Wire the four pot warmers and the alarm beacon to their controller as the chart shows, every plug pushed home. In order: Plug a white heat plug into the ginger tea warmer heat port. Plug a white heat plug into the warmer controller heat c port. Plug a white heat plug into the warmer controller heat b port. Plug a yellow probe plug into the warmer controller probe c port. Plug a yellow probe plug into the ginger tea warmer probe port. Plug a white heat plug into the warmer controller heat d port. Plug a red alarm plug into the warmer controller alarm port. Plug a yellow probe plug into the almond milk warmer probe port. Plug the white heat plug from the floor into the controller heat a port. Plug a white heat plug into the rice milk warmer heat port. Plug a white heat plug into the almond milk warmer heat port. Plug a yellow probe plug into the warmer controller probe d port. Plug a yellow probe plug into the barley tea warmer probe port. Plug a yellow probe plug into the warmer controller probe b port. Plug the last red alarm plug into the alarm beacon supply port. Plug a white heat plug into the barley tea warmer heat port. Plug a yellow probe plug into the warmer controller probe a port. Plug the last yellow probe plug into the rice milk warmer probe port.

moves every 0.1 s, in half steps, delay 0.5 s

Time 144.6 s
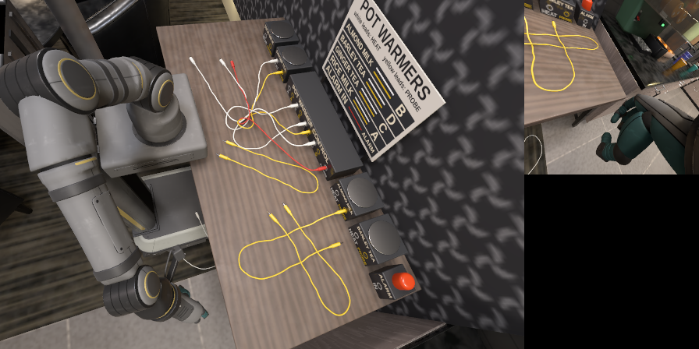C564 R486662245491598520575520437011t514523590i514556591m506537562e439576313

E320504
E325503
E335503
E349503
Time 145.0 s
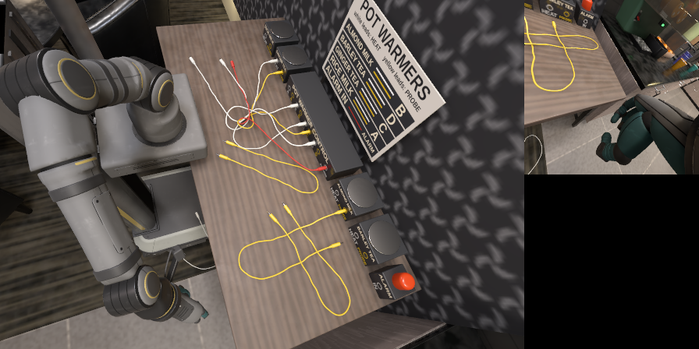C564 R486662245491598520575520437011t514523590i514556591m506537562e439576313

E366503
E386502
E409502
E434501
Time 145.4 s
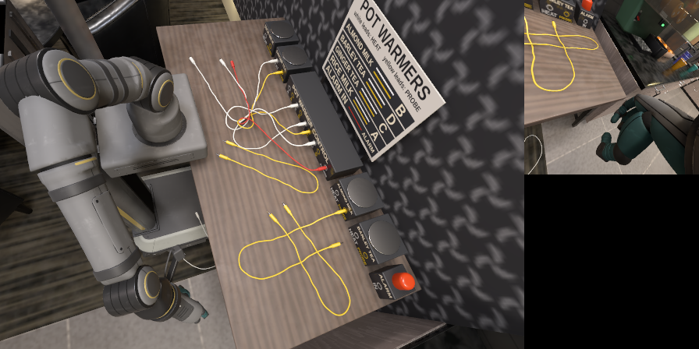C564 R486662245491598520575520437011t514523590i514556591m506537562e439576313

E460501
hold
hold
hold
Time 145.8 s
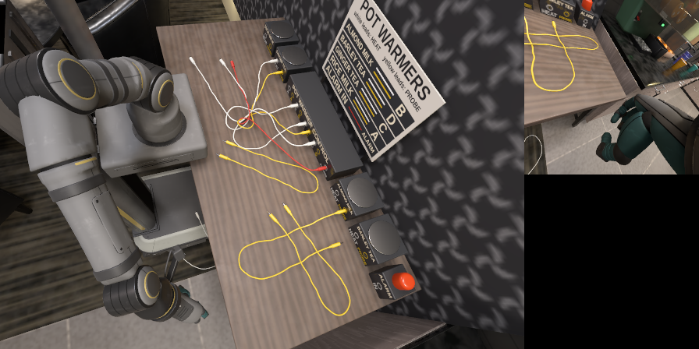C564 R486662245491598520575520437011t514523590i514556591m506537562e439576313

hold
hold
hold
hold
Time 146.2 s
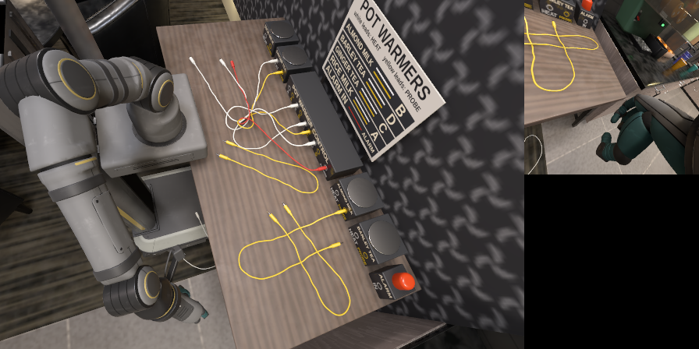C564 R486662245491598520575520437011t514523590i514556591m506537562e439576313

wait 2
B495502500
B484508500
B471514500
B460519500
B452523499
B447525499
B446526500
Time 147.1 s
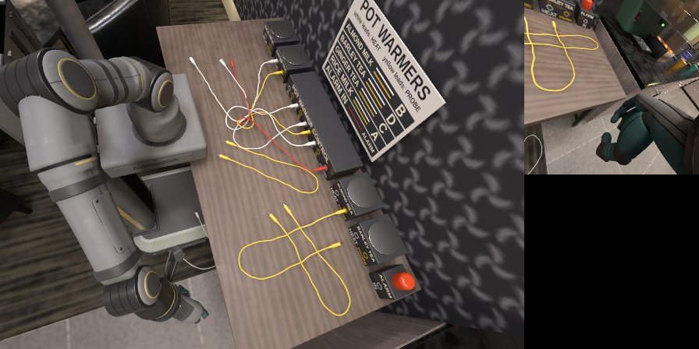C564 R484662245491598520575520437011t514523590i514556591m506537562e436576313

B448524500
B454521499
B464517499
B476512500
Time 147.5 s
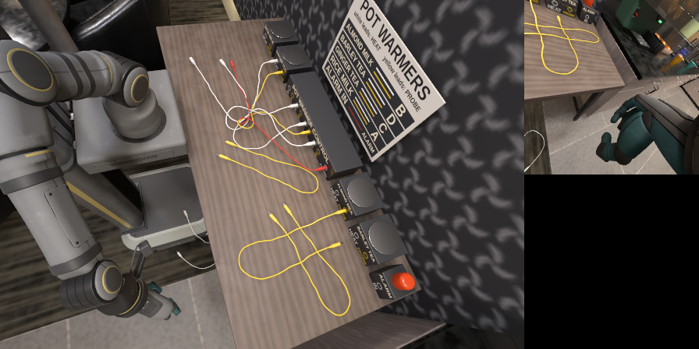C564 R461662247491598520575520437011t514523590i514556591m506537562e415576316

hold
hold
hold
hold
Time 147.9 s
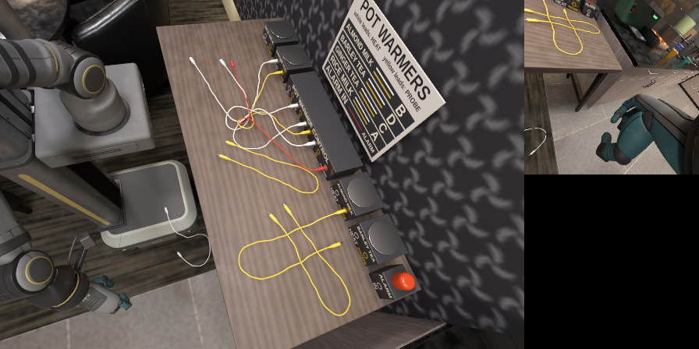C564 R441662249492598520575520437011t514523590i514556591m506537562e393576318

hold
hold
hold
hold
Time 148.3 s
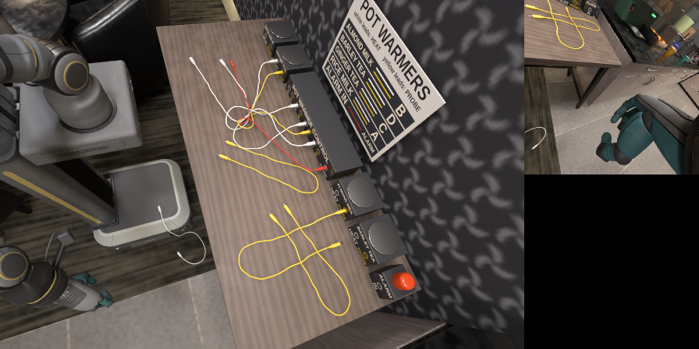C564 R437662250491598520575520437011t514523590i514556591m506537562e390576318

hold
hold
hold
hold
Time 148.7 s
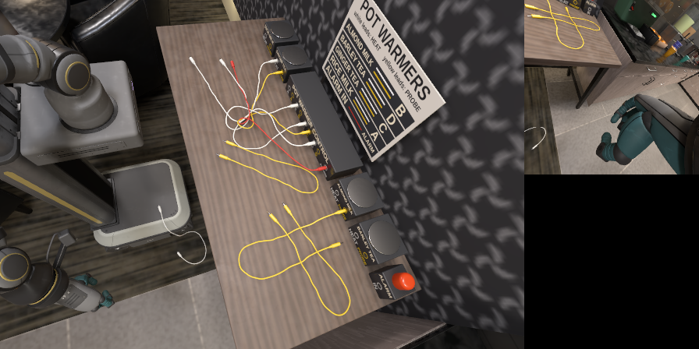C564 R437662250491598520575520437011t514523590i514556591m506537562e390576318

hold
R502502501
R502510501e500510500
R502518501e500518500
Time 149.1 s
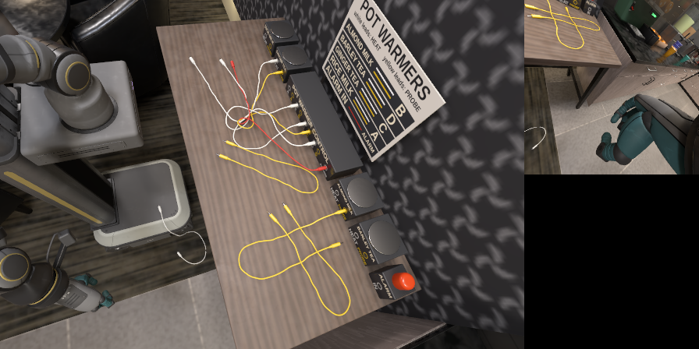C564 R437662250491598520575520437011t514523590i514556591m506537562e390576318

R501524503e499528502
R501530503e499534502
R502538501e500540500
R502546501e501544498
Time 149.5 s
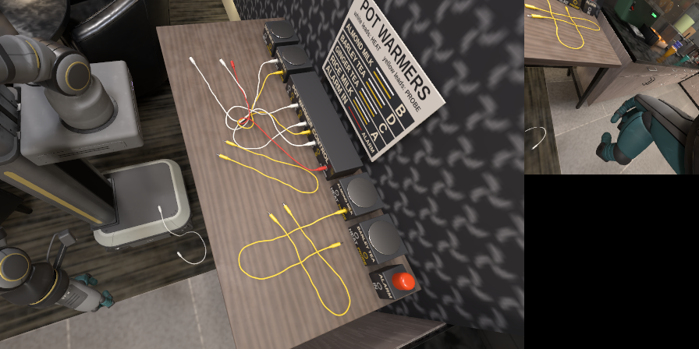C564 R437663250491598520575520437011t514523590i514556591m506537562e390576318

R502552501e501548496
R502556501e499550496
R502552501e501548498
R502548501e500548500
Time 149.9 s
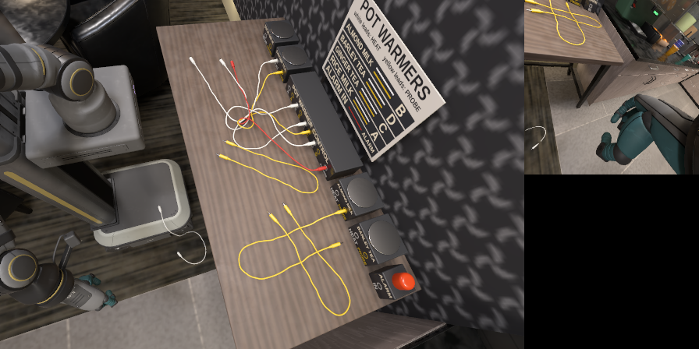C564 R437669250491598520575520437011t514523590i514556591m506537562e390582318

R501548503e500548500
R501546503e499548502
R502548501e500550500
R502548501e500550500
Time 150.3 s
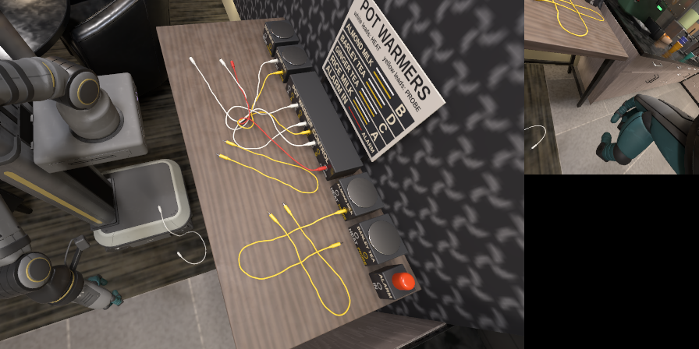C564 R437680250491598520575520437011t514523590i514556591m506537562e390591318

R502550501e500550500
R502546501e500548500
R502548501e500548500
R502546501e500548500
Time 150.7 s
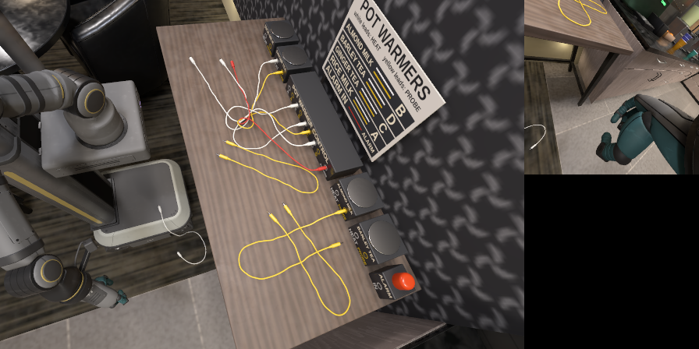C564 R436688250491598520575520437011t514523590i514556591m506537562e390600318

R502546501e500548500
R501548503e500548500
R502548501e500548500
R502548501e500548500
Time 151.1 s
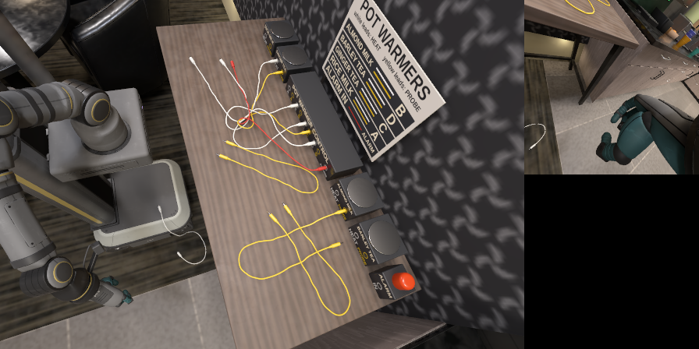C564 R437697250491598520575520437011t514523590i514556591m506537562e390610318

R502544501e500548500
R501544503e499546502
R501544503e499546502
R502550501e500548500
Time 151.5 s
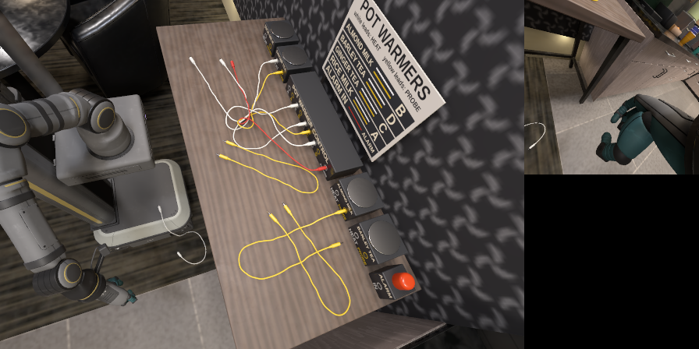C564 R437706250491598520575520437011t514523590i514556591m506537562e390619318

R502550501e501550498
R502548501e500548500
R502544501e499546502
R502546501e500548500
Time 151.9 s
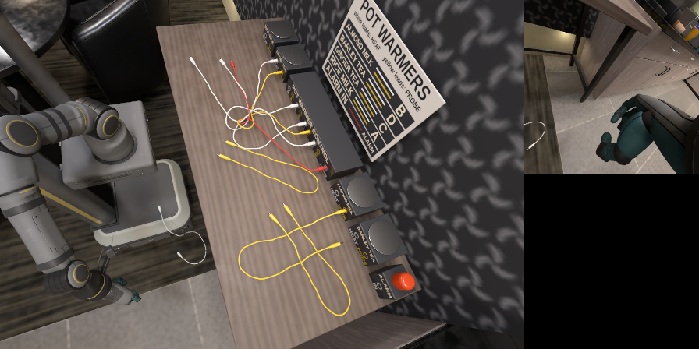C564 R437715250491598520575520437011t514523590i514556591m506537562e390627318

R502546501e500548500
R502548501e500548500
R500544500e500546500
R500546500e500546500
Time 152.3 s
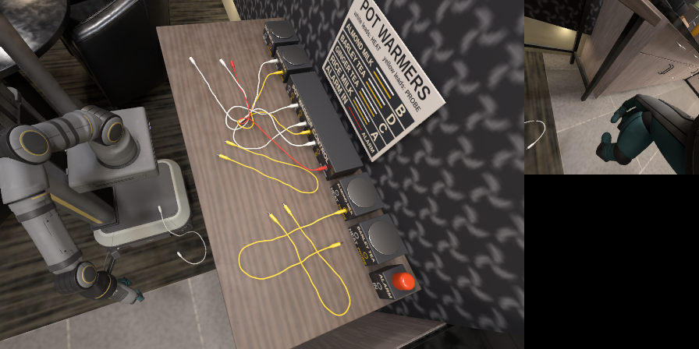C564 R437725250491598520575520437011t514523590i514556591m506537562e390636318

R500546500e500546500
R502548501e500546500
R501546503e500546500
R501544503e499546502
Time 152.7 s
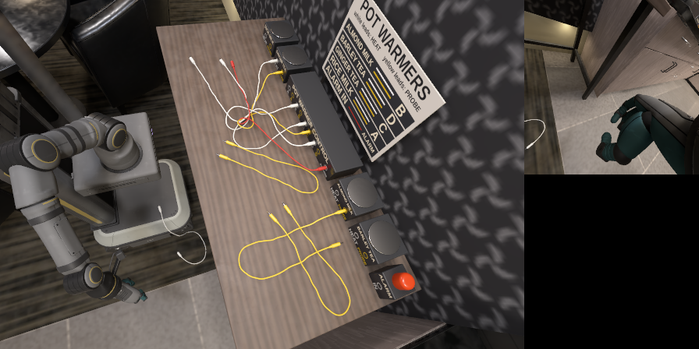C564 R437733250491598520575520437011t514523590i514556591m506537562e390645318

R502546501e499548502
R502546501e500548500
R502546501e500548500
R502546501e500548500
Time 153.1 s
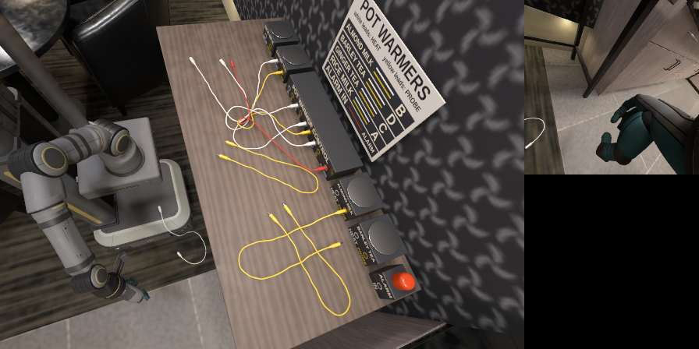C564 R437743250491598520575520437011t514523590i514556591m506537562e390654318

R500546500e500548500
R500544500e499546502
R500538500e501544504
R502532501e501540504
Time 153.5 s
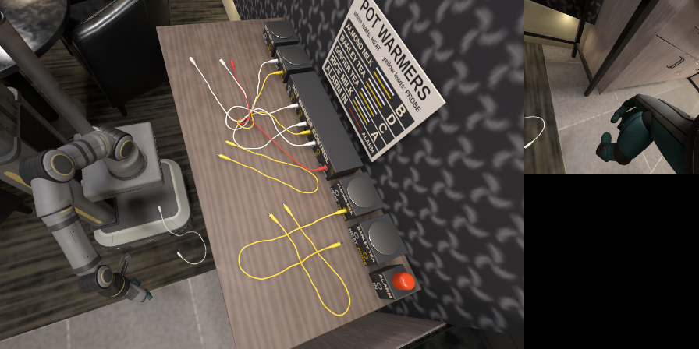C564 R437750250491598520575520437011t514523590i514556591m506537562e390663318

R502524501e501530503
R502516501e499518502
hold
hold
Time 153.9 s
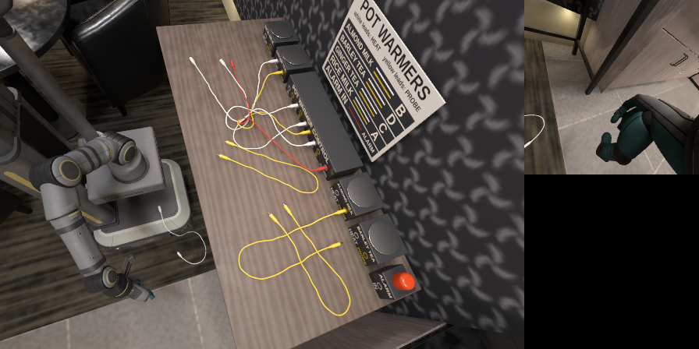C564 R437759250491598520575520437011t514523590i514556591m506537562e390672318

hold
hold
R500502500
R502510501e500510500
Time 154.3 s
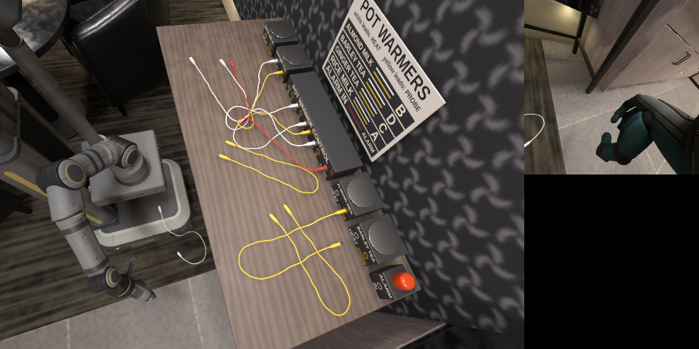C564 R437762250491598520575520437011t514523590i514556591m506537562e390676318

R502524501e500524500
R501538503e500538500
R499550502e499548497
R500558500e499552496
R502556501e501552496
R502550501e501550498
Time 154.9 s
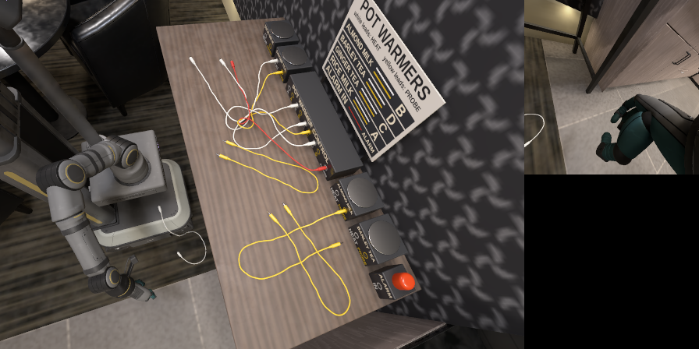C564 R437764250491598520575520437011t514523590i514556591m506537562e390677318

R502546501e500548500
R500546500e500548500
R500548500e500548500
R500546500e500548500
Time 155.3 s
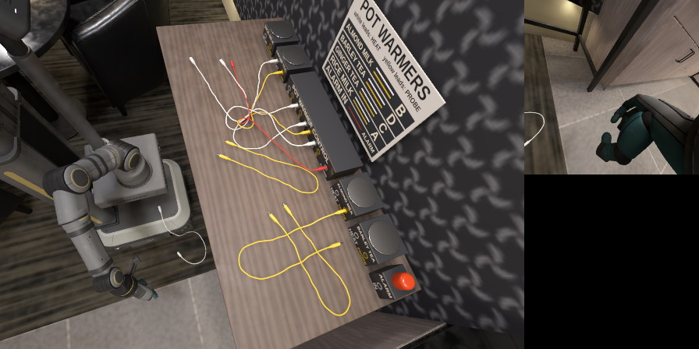C564 R437774250491598520575520437011t514523590i514556591m506537562e390687318

R502548501e500548500
R502548501e500548500
R502548501e500548500
R500546500e500546500
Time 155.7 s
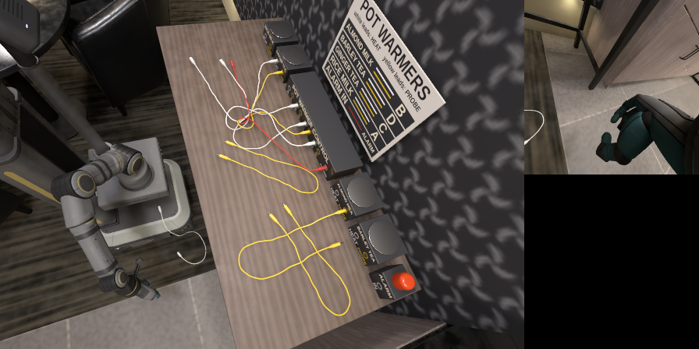C564 R437783250491598520575520437011t514523590i514556591m506537562e390696318

R500542500e499544502
R500532500e500540506
R502518501e500526506
hold
